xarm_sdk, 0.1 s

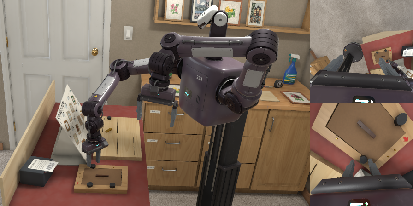R 502 -226 48, 0 0 -100, 94 34 0, 42. L 424 182 469, 0 0 -100, 70 -71 0, 110. Base. Camera 985 1108 1020, -47 -78 -41, -88 47 9
right.set_servo_cartesian([502.4, -226.5, 47.5, -180.0, 0.1, 110.2])
right.set_gripper_position(324)
left.set_servo_cartesian([424.3, 182.4, 469.2, -179.9, 0.1, 44.8])
left.set_gripper_position(850)
base.move(0.0, 0.0, 0.0)

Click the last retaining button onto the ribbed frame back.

right.set_servo_cartesian([483.0, -260.1, 61.4, -179.9, 0.2, 112.3])
right.set_gripper_position(385)
left.set_servo_cartesian([423.9, 182.5, 469.3, -179.9, 0.1, 44.8])
